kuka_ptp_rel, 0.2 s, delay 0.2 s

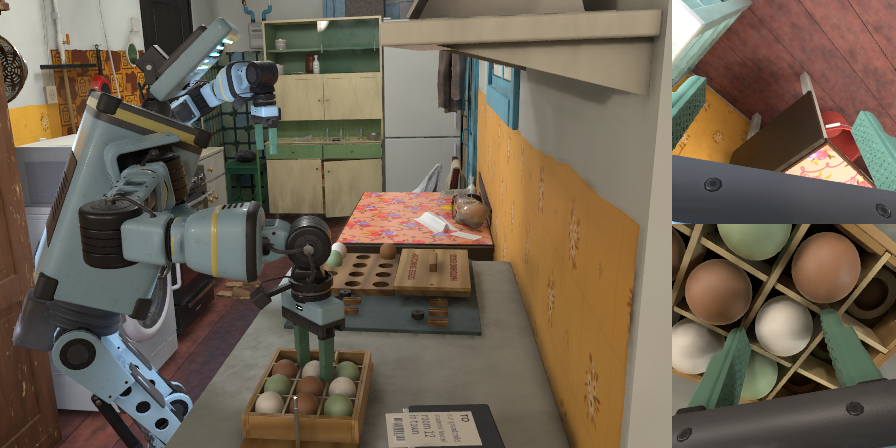R joints 122 118 -100 94 86 -87 -36, 198 -710 59, 0 -1 -100, -21 98 0, 54. L joints 139 40 -86 107 114 -103 71, 430 168 295, 0 0 -100, 0 100 0, 110. Torso joints 425. Base. Camera -148 -1580 540, 40 88 -25, 91 -42 -3

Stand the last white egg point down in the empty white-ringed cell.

R: PTP_REL {A1 -0.82, A2 -0.31, A3 4.39, A4 1.44, A5 0.74, A6 -3.72, A7 1.48}
